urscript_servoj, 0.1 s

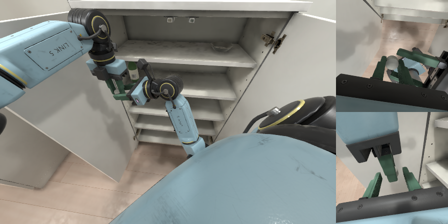R joints 14 2 0 133 -145 79 -19, 476 -126 877, 78 55 -29, 59 -81 3, 51. L joints 94 -13 -80 50 -94 98 9, 489 -117 877, 2 -2 -100, -81 -59 -1, 28. Torso joints 113. Camera 84 -49 1145, 54 -42 -73, -62 -79 0
servoj([0.2398, 0.0308, -0.0065, 2.3200, -2.5289, 1.3713, -0.3382]) # right
rq_move(136) # right
servoj([1.6381, -0.2320, -1.3955, 0.8712, -1.6355, 1.7091, 0.1626]) # left
rq_move(190) # left
set_torso([0.113])

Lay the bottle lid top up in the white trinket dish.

servoj([0.2680, 0.0155, -0.0333, 2.2754, -2.5574, 1.3512, -0.3398]) # right
rq_move(255) # left
